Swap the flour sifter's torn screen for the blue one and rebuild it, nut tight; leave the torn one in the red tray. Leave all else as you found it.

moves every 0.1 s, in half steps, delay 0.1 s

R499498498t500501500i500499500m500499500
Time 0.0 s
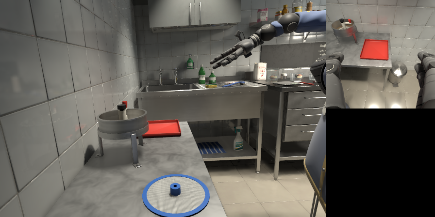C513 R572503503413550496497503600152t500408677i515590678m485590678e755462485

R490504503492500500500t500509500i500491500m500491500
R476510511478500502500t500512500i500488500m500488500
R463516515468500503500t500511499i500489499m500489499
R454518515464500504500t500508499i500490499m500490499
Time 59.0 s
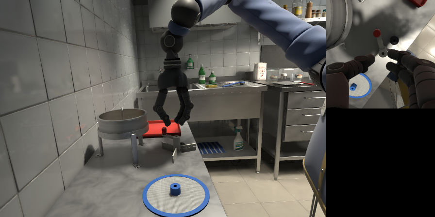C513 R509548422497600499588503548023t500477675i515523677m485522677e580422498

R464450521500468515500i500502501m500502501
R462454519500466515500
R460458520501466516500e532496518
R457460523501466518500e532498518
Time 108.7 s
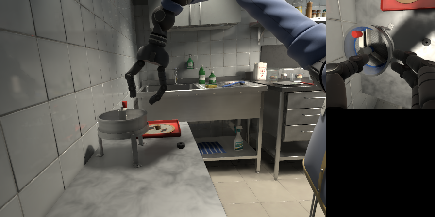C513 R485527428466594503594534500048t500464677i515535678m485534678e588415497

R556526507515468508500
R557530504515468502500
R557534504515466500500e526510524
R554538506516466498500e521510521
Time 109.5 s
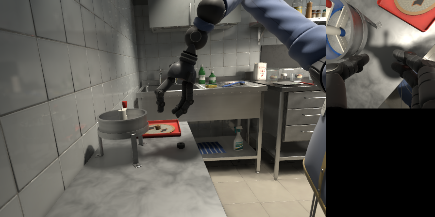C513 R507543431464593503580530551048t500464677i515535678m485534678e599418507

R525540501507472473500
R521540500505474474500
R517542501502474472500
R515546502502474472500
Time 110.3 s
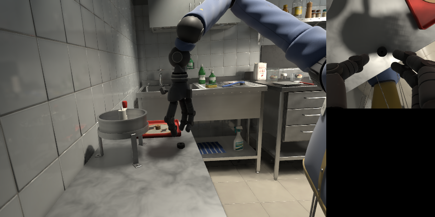C513 R515561432497600500562502578048t500464677i515535678m485534678e584424504

hold
hold
hold
R499518498t500504500i500496500m500495500
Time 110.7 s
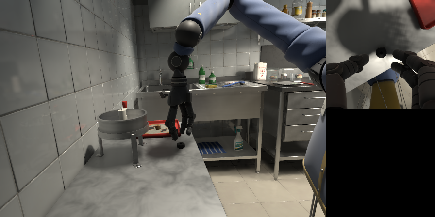C513 R516565433499600500561500579048t500464677i515535678m485534678e581426504

R499536498t500505500i500495500
R499544498t500505500m500495500
R501536498t500505500i500495500m500495500
R503528497t500505500i500495500m500495500
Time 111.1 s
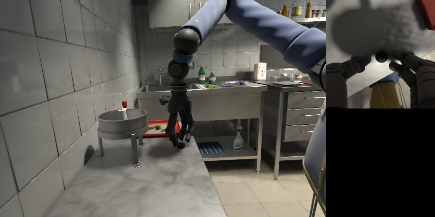C513 R515572433500600500561500579038t500469677i515530678m485529678e577430505

R501518498t500505500m500495500
R501508498t500505500i500496500m500494500
Rt500505500i500496500m500495500
Rt500505500i500496500m500495500
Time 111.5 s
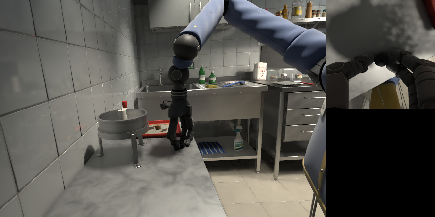C513 R516576433500600500561500579026t500475677i515525678m485523678e575433506

Rt500505500i500496500m500495500
Rt500502500i500496500m500494500
Rt500499500i500495500m500499500
Rt500505498i500498499m500496498
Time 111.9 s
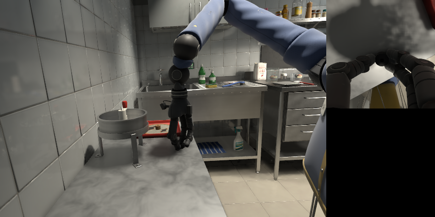C513 R516576433499600500561500579020t500478677i515521678m485520679e575433506

Rt500513495i500494497m500492496
Rt500519493i500490496m500488495
Ri500489496
R501494498i500488496m500487496
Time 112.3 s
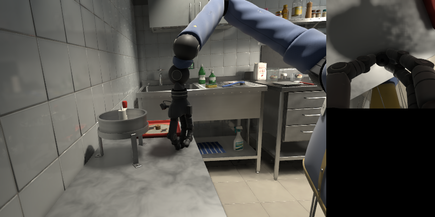C513 R516576433499600500561500579016t500481676i515520677m485519678e575433506

R499476496502498499500m500486495e511484495
R499452496502496499500e523472491
R493426496500486500500e535462490
R484408494500476500500e540456487
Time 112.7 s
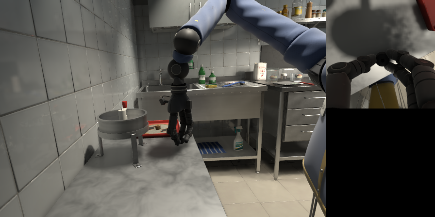C513 R515569432500600500559500581016t500481676i515520677m485519678e577430504

R473402493500468500500e533454478
R464406491499464498500t500517493i500487495e523458471
R453408488501462498500i500486495m500485494e512460463
R447416488502462499500e503464458
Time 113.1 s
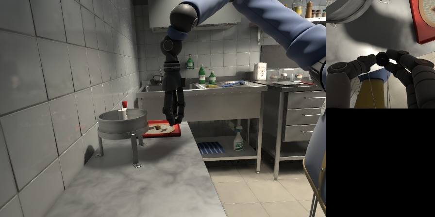C513 R509549431500600500537500593016t500481676i515520677m485519678e585419500

R438420486500464500500e496466455
R432426486500464500500e486470450
R425436486500464500500e474474445
R419444486500464500500e466478439
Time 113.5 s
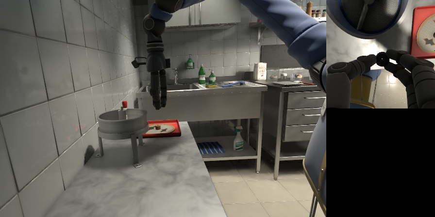C513 R494533429500600500510500600016t500481676i515520677m485519678e584411489

R412456483501462502500
R410468482502464501500
R412482483502468501500
R418498484501474502500
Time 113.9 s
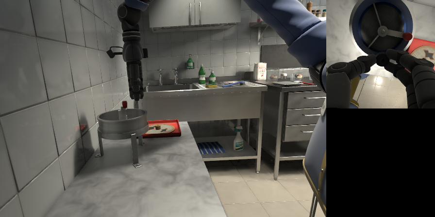C513 R478525426501600500486500599016t500481676i515520677m485519678e575407475

R443514489501486502500
R469522492501488502500
R491514496501454502500
R499504498501422502500
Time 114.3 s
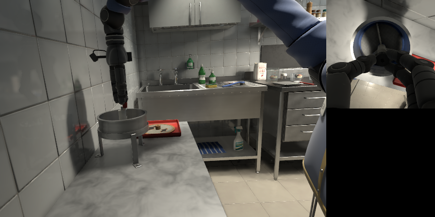C513 R464528424501600500468500595016t500481676i515520677m485519678e566409466

R503496497501438502500
hold
R501498498500496500500
hold
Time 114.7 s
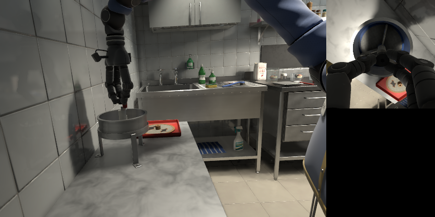C513 R464528424500600500437500577016t500481676i515520677m485519678e567407463

hold
hold
R503502497
R503506497
R503508497
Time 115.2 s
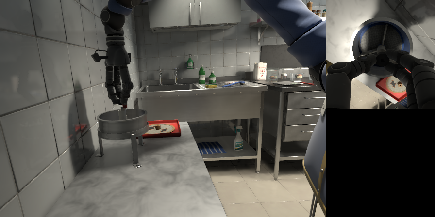C513 R464528424500600500437500577016t500481676i515520677m485519678e567407463

R501508496
R501508496
R501506498
R501506498
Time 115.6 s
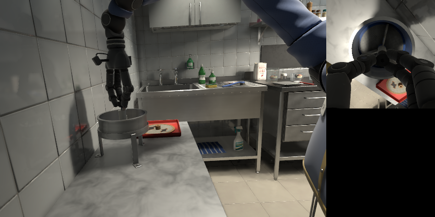C513 R464531424500600500437500577016t500481676i515520677m485519678e566408464

R501510498
hold
hold
hold
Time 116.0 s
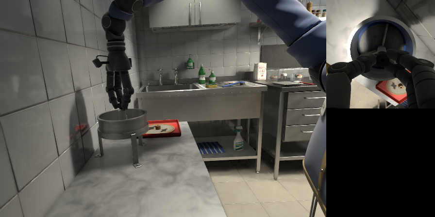C513 R464532424500600500437500578016t500481676i515520677m485519678e566408464

R501500496500522500500
R501500496500548500500
R499500496498574501500e481534537
R499500496498596501500
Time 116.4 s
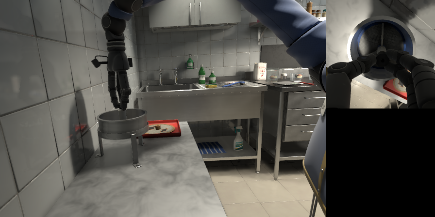C513 R464532424500600500456500590016t500481676i515520677m485519678e565410466

R499500496500606500500
R499500496500606500500
R499500496500604500500
R499500498500604500500
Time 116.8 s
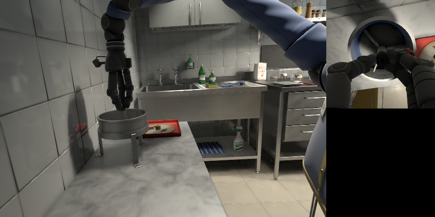C513 R464532424500600500531500595016t500481676i515520677m485519678e561417474

R499500498500602500500
R499498498500602500500e483532521
R501498498498602501500
R502498499500602500500
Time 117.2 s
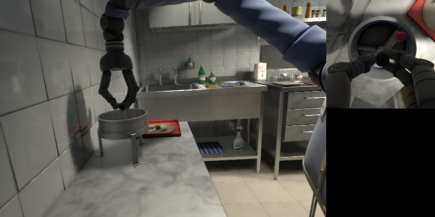C513 R463532424500600500588500548016t500481676i515520677m485518677e558424479

R502500499500602500500e482530518
R502498499500602500500
R504498499500600500500
R504498499500600500500t500518492m500487495e486530516
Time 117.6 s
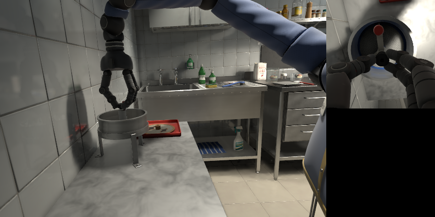C513 R463532425500600500599500484016t500480676i515520677m485518677e555430483

R504498499500600500500
R504498499498598501500e489526513
R503498497498592501500e494516508
R505498496500592500500e495510504
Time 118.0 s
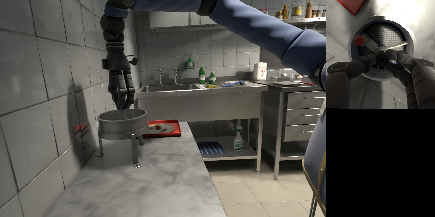C513 R463532425500600500555500417016t500480676i515519677m485518677e553435487

R505498496500590500500e499496496
R505498496500588500500e503492495
R505498496500588500500
R505498496500588500500e492518509
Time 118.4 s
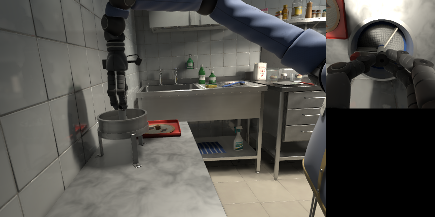C513 R463532426500600500492500400016t500480676i515519677m485518677e554434487

R505498496498590501500e502496499
R505496495498588501500e503492497
R505496495500588500500
R503496495500588500500e491516507
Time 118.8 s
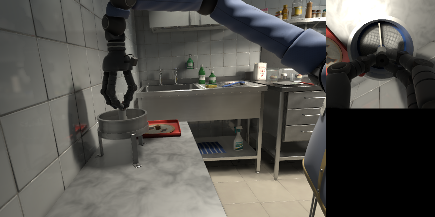C513 R464532426500600500432500426016t500480676i515519677m485518677e554434487

R502496493500588500500e501496496
R502496493500590500500e501496496
R502496493500592500500
R502496493500588500500e489522512
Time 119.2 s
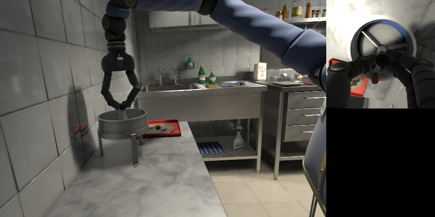C513 R464532425500600500401500485016t500481676i515519677m485518677e554434487

R503496495500556500500
hold
hold
hold
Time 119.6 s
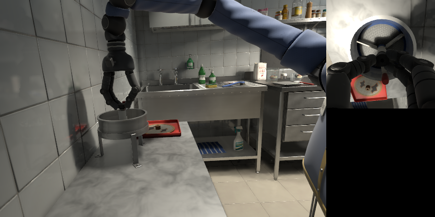C513 R464532425500600500402500518016t500481676i515519677m485518677e553437488

R501498498500500500500
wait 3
Rt500511496i500492497m500492497e501496496
R501496496t500502500i500499500m500499500e504488493
Rt500499500i500501500m500501500e506484492
R501496496500496500500t500498500i500502500m500502500e505490495
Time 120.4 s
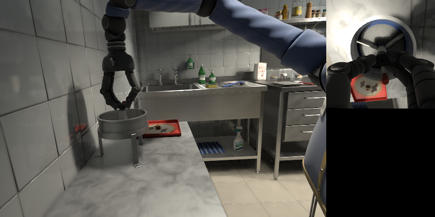C513 R464532425500600500402500518017t500480676i515520677m485519678e553435487

R501498498500478500500t500497500i500503500m500503500
R501498498500454500500t500493500i500506500m500507500
R501498498500430500500t500492500i500507500m500508500
R501496498500414500500t500494500i500504500m500508500
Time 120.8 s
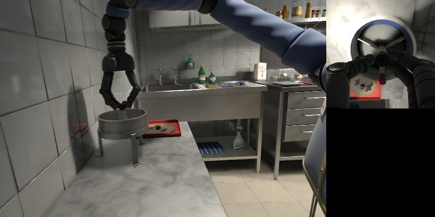C513 R464532425500600500400500501025t500476677i515524678m485523678e555433486

R500496500500406500500m500503500
R500498500500402500500e507480488
R499498498500398500500m500499500
R501496498501398502500i500501500e509474481
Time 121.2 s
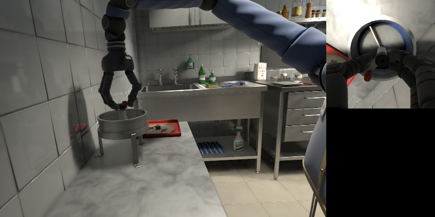C513 R464532425500600500416500446036t500470677i515528678m485530678e556429484

R499498498501400502500
R499496498500400500500
R499498498502400499500e507476475
R498498499502400499500
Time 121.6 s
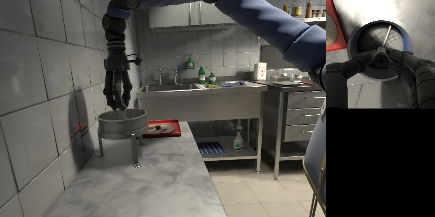C513 R464532425500600500476500403036t500470677i515529678m485529678e559424480

R499496496500400500500e509474473
R499496496500400500500
R501496496501398502500e511472472
R501498496501398502500
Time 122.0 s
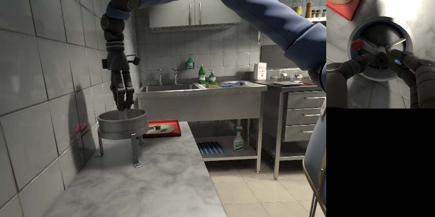C513 R463532425501600500550500413036t500470677i515529678m485529678e561417474

R501498496500396500500e510474468
R501498496500396500500
R501496496500396500500
R501496496500396500500e511474459
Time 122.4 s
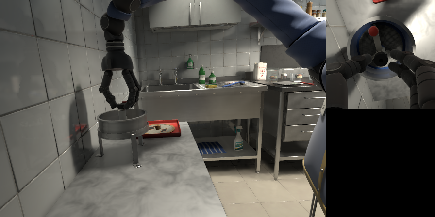C513 R463532425500600500598500482036t500470677i515529678m485529678e564411467

R501498496500396500500
R501496496501394502500
R501496498501396502500
R503496497500394500500e510476454
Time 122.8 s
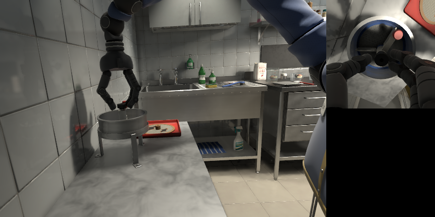C513 R463532424500600500582500557036t500470677i515529678m485529678e567404458

R503498497500392500500
R503498495500392500500
R503498497500398500500
R501496498500404500500e500492479
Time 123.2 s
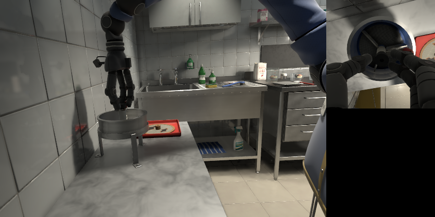C513 R464532424500600500516500599036t500470677i515529678m485529678e570399447

R502496499500404500500e496500501
R502498499500406500500e495504505
R501498498501434502500e497504503
R501498496501472502500
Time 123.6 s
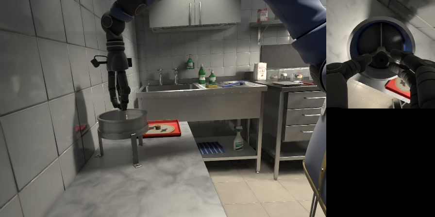C513 R464532425501600500447500585036t500470677i515529678m485529678e571397445

hold
R501498498
Rt500502500i500499500m500498500
Rt500510500i500491500m500490500e492508509
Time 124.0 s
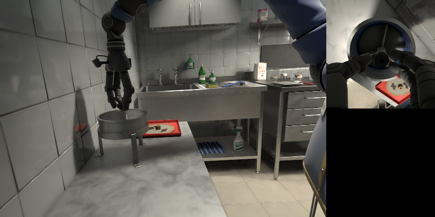C513 R464532424500600500437500577036t500470677i515529678m485529678e571397445

Rt500512500i500489500m500488500e490510515
Rt500511500i500489500m500488500e490512517
Rt500501500i500496500m500500499e489512520
R501498498500516500500t500503499i500499500m500497499e487520533
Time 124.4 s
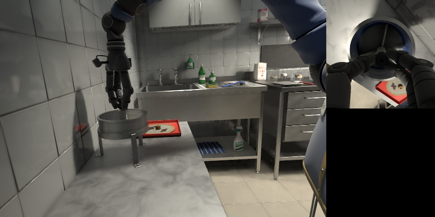C513 R464532424500600500437500578019t500478678i515519678m485520679e571398447

R501498498500538500500t500511496i500495498m500492497
R501498496500566500500t500518493i500489496m500485496
R499498496500588500500t500519492i500488495m500485495
R499498498500602500500t500520491i500486495m500484494
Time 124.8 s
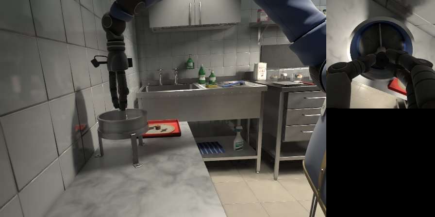C513 R464532424500600500460500592017t500480677i515519678m485519678e569402454

R499496498500604500500
R499496498499606498500
R499496498500604500500
R501496498500604500500
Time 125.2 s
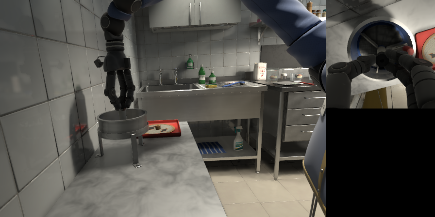C513 R463532424500600500536500593016t500480677i515518678m485519678e566408464

R502498499500606500500e481532535
R502496499500604500500
R501496498500604500500
R502496499500604500500
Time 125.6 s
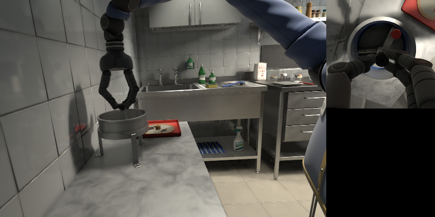C513 R463532425500600500595500532016t500480677i515518678m485519678e562415471

R503496497500604500500e484532525
R503496497500600500500
R503496497500600500500
R503496497500600500500e483530521
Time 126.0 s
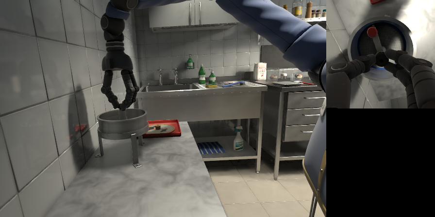C513 R463532425500600500590500457016t500480677i515518678m485519678e559421478

R503496497500602500500
R503496497500600500500e485528519
R503496497500600500500
R505496495500600500500e486528516
